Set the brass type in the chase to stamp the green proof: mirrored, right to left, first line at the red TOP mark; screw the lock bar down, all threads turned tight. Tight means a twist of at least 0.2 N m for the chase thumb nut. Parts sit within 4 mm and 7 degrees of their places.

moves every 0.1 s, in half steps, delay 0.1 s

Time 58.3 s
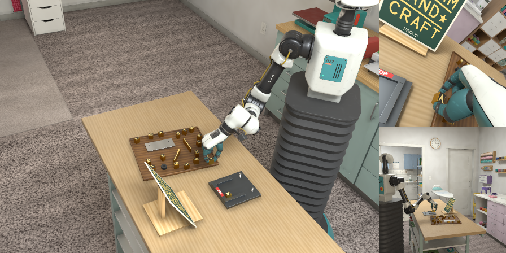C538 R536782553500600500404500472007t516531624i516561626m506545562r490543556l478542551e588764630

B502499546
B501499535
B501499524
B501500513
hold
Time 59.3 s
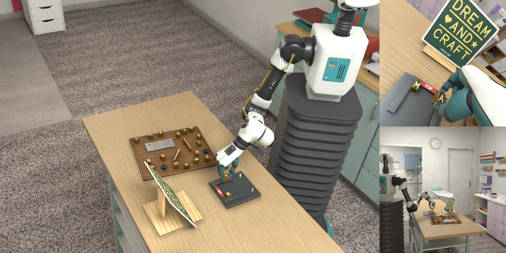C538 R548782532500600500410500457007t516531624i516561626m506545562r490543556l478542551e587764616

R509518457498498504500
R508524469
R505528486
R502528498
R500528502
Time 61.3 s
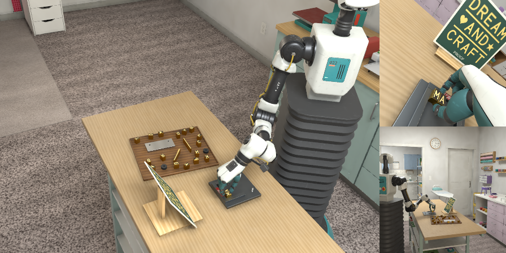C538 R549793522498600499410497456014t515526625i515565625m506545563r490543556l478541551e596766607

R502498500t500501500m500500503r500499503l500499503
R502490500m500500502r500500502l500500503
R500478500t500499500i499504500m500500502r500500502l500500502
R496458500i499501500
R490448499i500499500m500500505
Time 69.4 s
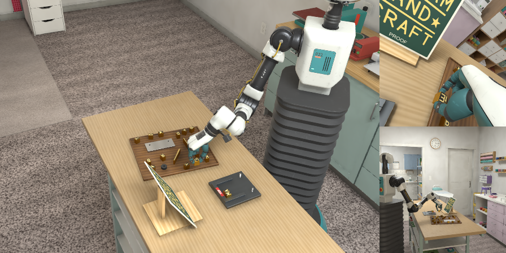C538 R523782552500600500404500472007t515532624i516562625m507545562r490543556l478541551e582761626

B490518555
B493513541
B496507523
hold
hold
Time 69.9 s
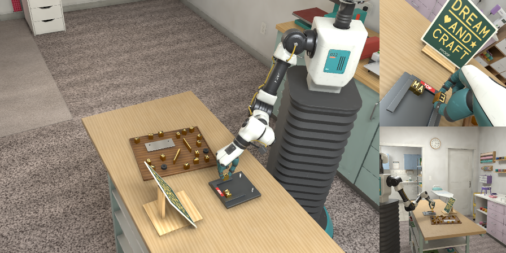C538 R548782533499600500410499456007t515532624i516562625m507545562r490543556l478541551e593761616

hold
hold
hold
hold
hold
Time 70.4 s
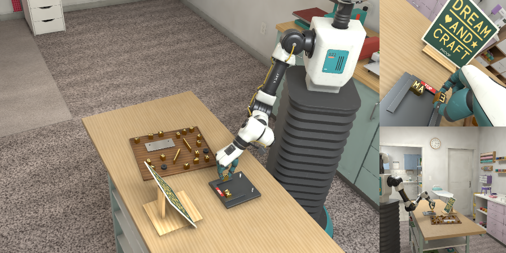C538 R548782533500600500410500456007t515532624i516562625m507545562r490543556l478541551e593761616

hold
R500498500
R501506490
R500514478498500502500
R500522476
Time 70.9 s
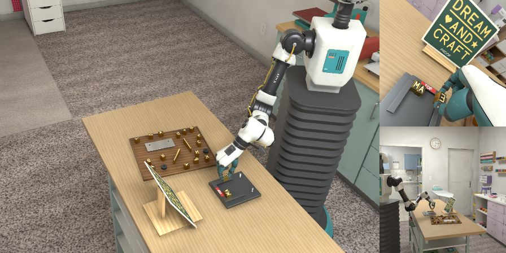C538 R547783532500600500410500456007t515532624i516562625m507545562r490543556l478541551e593761615

R501526482498500502500
R501532492
R500534498
R500526500500500502500
R500514496
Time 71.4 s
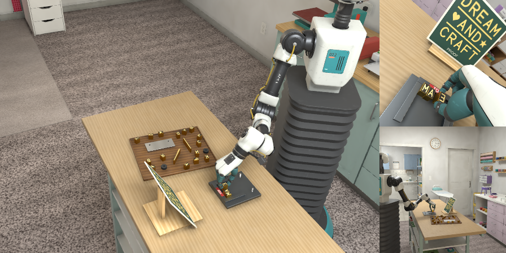C538 R547791528499600499410498456007t515532624i516562625m507545562r490543556l478541551e596761613

R501504492
R503498488
R505498490
R506498494
hold
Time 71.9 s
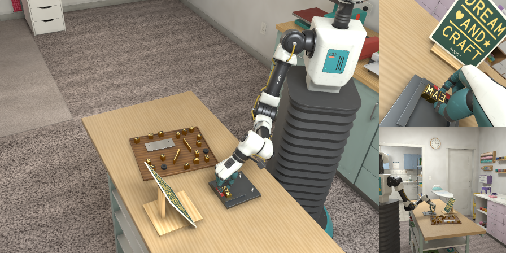C538 R547793526498600499410498457007t515532624i515562625m507545562r490543556l478541551e597761611

hold
R504500498t502514496i502487496
Rt501500500i500499500
Rt500498500i500502500
Rt500496500i500504500
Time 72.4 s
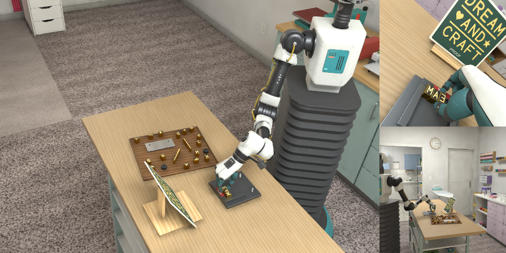C538 R547793526497600499410497457008t515531624i515563625m507545562r490543556l478541551e598761611

Ri500504500
hold
hold
Ri500503501
R502492502
R502482502i500504501
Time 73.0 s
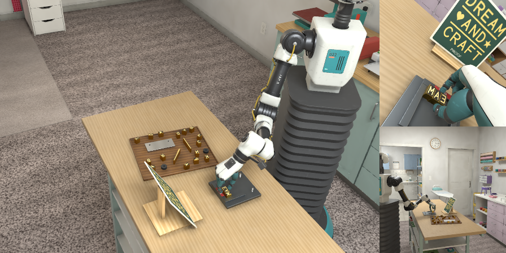C538 R547793525498600499410497456013t515527624i515566625m507545562r490543556l478541551e598761611

R500466502500498500500t500497500i500503500m500499505r500499502l501498502
R502450506500494500500i500501500m500498507r500498506l501498505
R503448518500482500500m500498508r500499505l500499504
R507464536500466498500m499500506r500499503l500499503
R508484550502450498500m499501505r500498503l500500502
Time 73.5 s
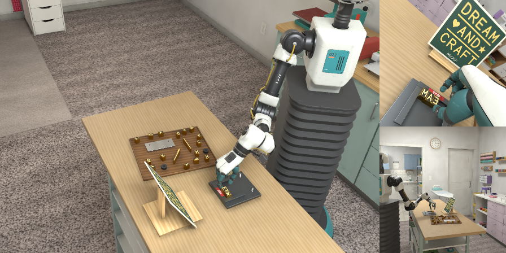C538 R547785527498600499413498451016t515525624i515569626m507543569r490541561l479539555e595761612

R509498560502438500500m500500502r500498504
R511504561500432500500m500500502r500499503l501500502
R513506559500434498500r500500502
R512506549502444498500m500501501r500501501l500500502
R511504535502460498500r500501501l500500502
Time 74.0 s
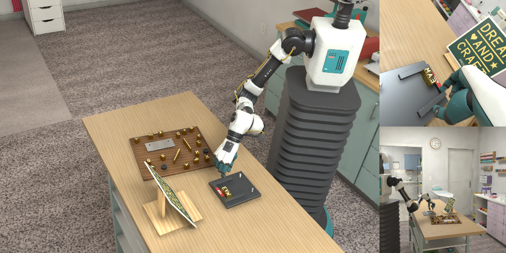C538 R549784541499600499449499414017t515524624i515569626m506543574r490539565l479539558e575756639

R507500517500478498500r500501501
R504498506
hold
hold
hold
